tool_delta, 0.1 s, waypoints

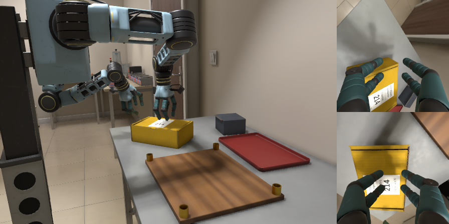R -20 271 1051, 3 100 5, -48 6 -88, 36, tips 18 -27 131, 19 25 131, -19 25 131, -19 -26 131. L -166 264 1187, 28 82 50, 40 -58 72, 40, tips 19 28 131, 19 -28 131, -19 -28 131, -19 28 131. Base. Camera 401, -1 24 97, 100 4 0

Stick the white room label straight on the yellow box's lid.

R592500480512500500504t500498500i500503500m500503500r500497500 L517521512498500501501t500500500i500500500m500500500r500500500 B500500500
